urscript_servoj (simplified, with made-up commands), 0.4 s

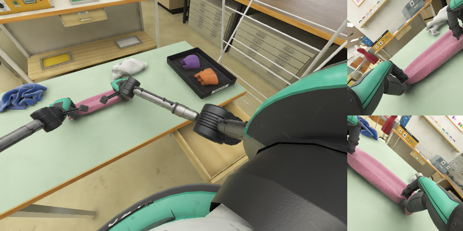R joints 39 11 -39 64 4 -41 33, 657 -86 829, 26 3 -97, 96 12 26, 0, tips 14 39 124, 21 53 126, 6 54 126, -12 47 122, -27 49 109. L joints 68 29 -95 68 18 -34 76, 653 127 829, 26 -2 -97, -96 11 -26, 2, tips 15 -38 125, 20 -55 127, 3 -55 126, -13 -47 122, -27 -49 109. Torso joints 327. Base. Head -31 52. Camera 86 -39 1374, 49 -32 -81, -52 -85 3
right: servoj([0.6725, 0.1970, -0.6836, 1.1157, 0.0651, -0.7137, 0.5816])
right: rq_move(255)
right: set_thumb([0.014, 0.039, 0.124])
right: set_index([0.021, 0.053, 0.126])
right: set_middle([0.006, 0.054, 0.126])
right: set_ring([-0.012, 0.047, 0.122])
right: set_little([-0.027, 0.049, 0.109])
left: servoj([1.1792, 0.5096, -1.6635, 1.1806, 0.3081, -0.5887, 1.3341])
left: rq_move(250)
left: set_thumb([0.015, -0.038, 0.125])
left: set_index([0.020, -0.055, 0.127])
left: set_middle([0.003, -0.055, 0.126])
left: set_ring([-0.013, -0.047, 0.122])
left: set_little([-0.027, -0.049, 0.109])
set_torso([0.327])
set_base([0.000, 0.000, 0.0000])
set_head([-0.5475, 0.9021])

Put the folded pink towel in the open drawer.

right: servoj([0.6138, 0.2754, -0.6643, 1.3745, 0.0686, -0.8527, 0.5964])
right: set_thumb([0.020, 0.077, 0.102])
right: set_index([0.019, 0.031, 0.114])
right: set_middle([0.005, 0.042, 0.120])
left: servoj([1.2260, 0.6407, -1.6484, 1.4328, 0.2853, -0.7052, 1.3637])
left: rq_move(255)
left: set_thumb([0.021, -0.081, 0.101])
left: set_index([0.019, -0.029, 0.114])
left: set_middle([0.005, -0.041, 0.119])
set_base([0.000, 0.000, 0.0001])
